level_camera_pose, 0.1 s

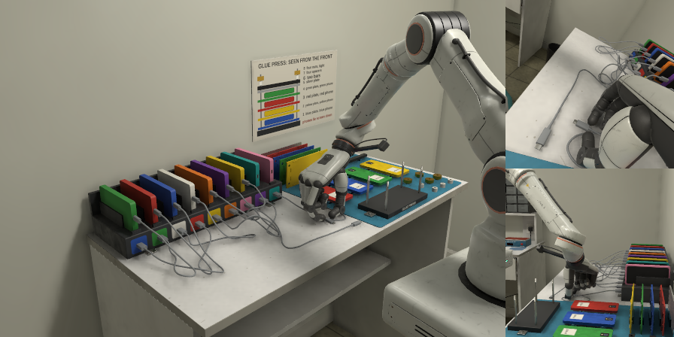R 191 573 1173, 2 99 -15, -84 -7 -53, 4, tips 25 49 155, 26 85 157, 9 61 105, -14 57 94, -31 55 84. Base. Camera 572, -1 34 94, 100 2 0
R548643543502599485416493447004t500500500i500500500m500500500r500500500l500500500 B500500500

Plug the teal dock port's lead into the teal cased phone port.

R548641543501599484415493448004i500499500
